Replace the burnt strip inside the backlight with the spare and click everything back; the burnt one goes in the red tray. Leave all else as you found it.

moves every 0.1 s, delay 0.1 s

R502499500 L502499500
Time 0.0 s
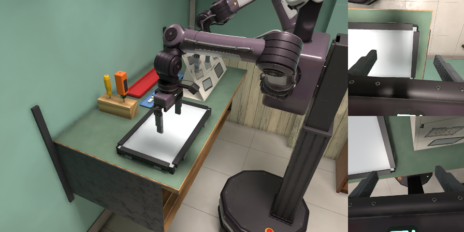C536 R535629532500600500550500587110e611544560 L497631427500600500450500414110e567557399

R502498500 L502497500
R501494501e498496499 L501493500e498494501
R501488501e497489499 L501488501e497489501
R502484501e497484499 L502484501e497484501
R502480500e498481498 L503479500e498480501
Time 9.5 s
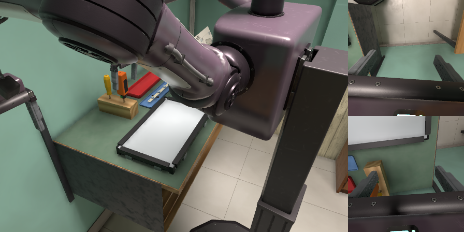C536 R454619472489599492450488415110e531531499 L421581345500600500443500418110e489508312

R508522515498537496500
R508522515499536496500
R509521514499534496500
R510520513499532497500
R511519513500530497500
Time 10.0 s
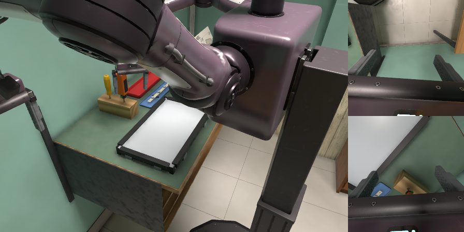C536 R457631480493600495406492467110e532541504 L421581345500600500443500418110e489508312

R512518512500528497500
R511517510500526497500
R510515509500523497500
R509513509501521498500
R510512508501518498500
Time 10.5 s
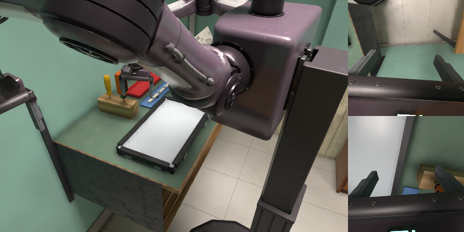C536 R462640486497600498401497513110e533549507 L421581345500600500443500418110e489508312

R509510506501515498500
R508508505501513498500
R506506504501510499500
R505505503500507500500
R504502502500504500500
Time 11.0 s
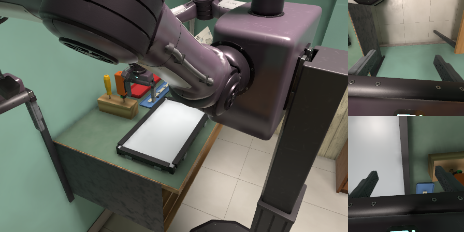C536 R466646489500600500409500542110e534554508 L421581345500600500443500418110e489508312

hold
hold
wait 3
R503499501
hold
hold
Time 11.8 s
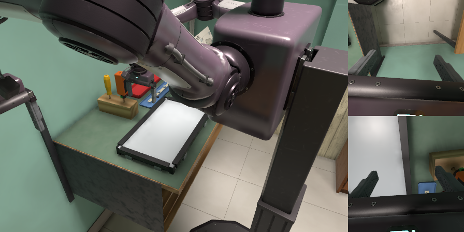C536 R466646489500600500410500544110e534554509 L421581345500600500443500418110e489508312

hold
hold
L502500499
L503504498501501500500
L504509496503503499500
L504513494504504499500
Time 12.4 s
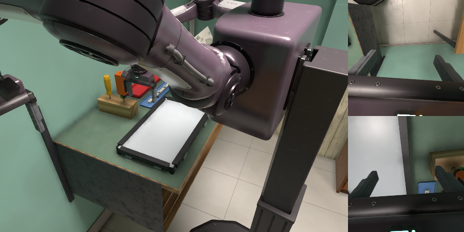C536 R466646490500600500410500544110e534554509 L421582345500600500442501418110e489508311

L505519493505505498500e496517488
L507524495506507498500e495522485
L508529498507509498500e494526484
L509534502508511498500e493530484
L511538508509513497500e491534486
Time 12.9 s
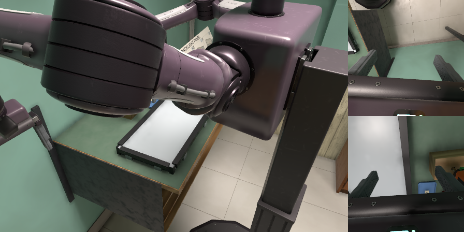C536 R466646490500600500410500544110e534554509 L423594342505599511433512427110e488519303

L513541516510516498500e488537489
R502499500 L515543525510519498500e485542491
L518544535511521499500e482544496
L520543544512524500500e480546501
L522540552512527501500e476547506
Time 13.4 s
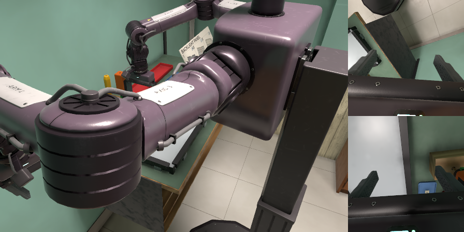C536 R467646489500600500410500544110e535554509 L430618353516595527414527456110e483540297

L525535559512530502500
L528529564512533504500
L532524566512535505500e468536528
L534519566511536507500e469528534
L537514568511540510500e465522543
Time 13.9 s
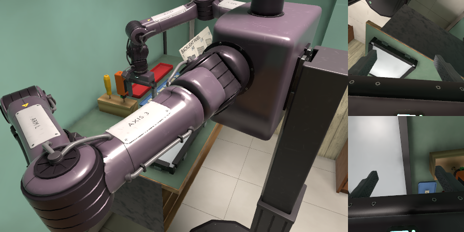C536 R467646490500600500410500544110e535554509 L443637385531589534405527517110e469562305

L538510560510540511500e468514545
L535506551509538512500e471504546
L534505543507537513500e474499548
L531504535505537514500e478494547
L526503527503535514500e482489546
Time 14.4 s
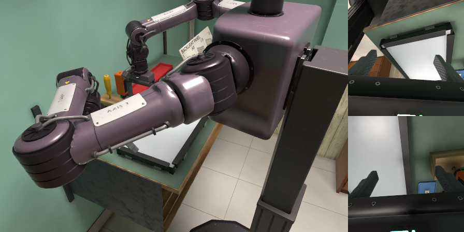C536 R467646490500600500410500544110e535554509 L462643417535591524443500582110e452568329

L521503521502533514500e485483546
L516504515501531514500e489480543
L511503509500529514500e493482539
Re498499498 L507502505499526512500e496481534
L503503503499523511500e499480530
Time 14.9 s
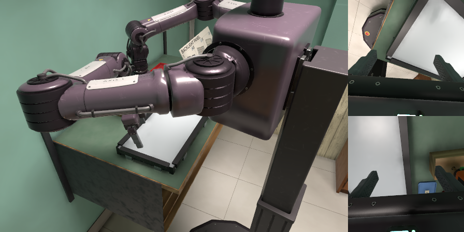C536 R467646490500600500410500544110e534554509 L472645428519598509504490599110e445559352

L499502501498519510500e500483525
L498500499498515509500e501484520
L498500499498512508500
L498500499499509505500e502491512
L499500499499505503500
